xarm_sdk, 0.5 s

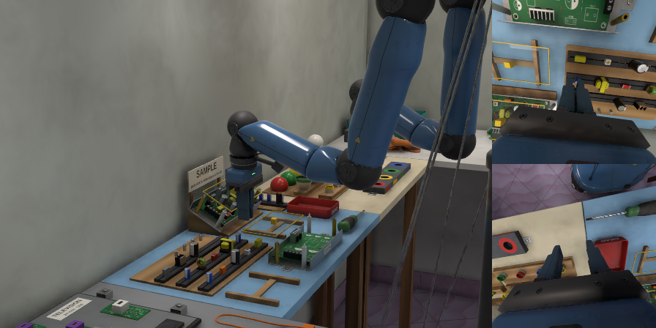R 366 -304 116, 0 0 -100, -9 100 0, 46. L 484 149 90, 1 -5 -100, 1 100 -5, 8. Base. Camera -392 1637 650, 49 -84 -24, -86 -50 -1
right.set_servo_cartesian([366.0, -304.2, 116.5, 180.0, 0.1, -175.1])
right.set_gripper_position(414)
left.set_servo_cartesian([484.0, 148.7, 90.2, -176.9, 0.4, 179.7])
left.set_gripper_position(69)
base.move(0.0, 0.0, 0.0)

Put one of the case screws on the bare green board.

right.set_servo_cartesian([365.8, -304.2, 116.5, 180.0, 0.2, -175.1])
left.set_servo_cartesian([413.4, 56.1, 89.8, -174.7, 0.4, 176.7])
left.set_gripper_position(2)
